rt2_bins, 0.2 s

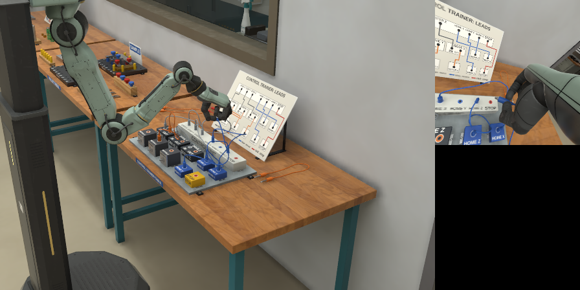R 567 -203 227, 10 8 -99, 88 -48 5, 0, tips 23 42 129, 25 66 131, 8 54 76, -13 52 67. Base. Camera -482 -1840 1078, 48 76 -44, 84 -54 1

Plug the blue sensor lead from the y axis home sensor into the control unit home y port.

0 131 132 128 117 128 155 255 128 126 129 127 130 129 128 128 128 128 128 128 128 128 128
